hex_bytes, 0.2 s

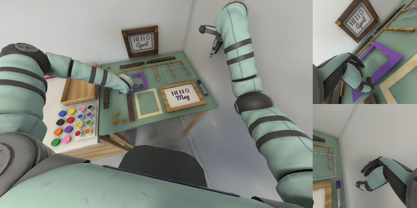R 277 324 483, 0 100 0, 59 0 81, 25, tips 13 20 104, 18 58 105, 4 58 105. L -170 532 451, 2 99 14, 25 13 -96, 19, tips 14 -17 91, 14 -61 91, 5 -37 63. Base. Head 10 53. Camera 572, -2 86 51, 100 2 0

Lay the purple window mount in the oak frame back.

7FC7FD7F7800800800AF88008008008008008008008008007FC8038558127F87EAC34800800800800800800800800800800800800800800
